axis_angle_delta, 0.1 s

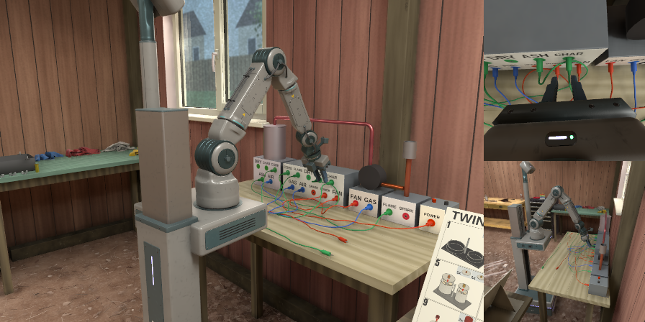R 607 -68 128, 50 -4 -87, -8 -100 0, 26. Base. Camera -765 -890 522, 71 67 -19, 68 -73 -2

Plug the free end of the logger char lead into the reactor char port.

position: -3.6 3.0 1.0; rotation: 0.00 0.00 1.00 6.0
base: 0.0 0.0 0.0
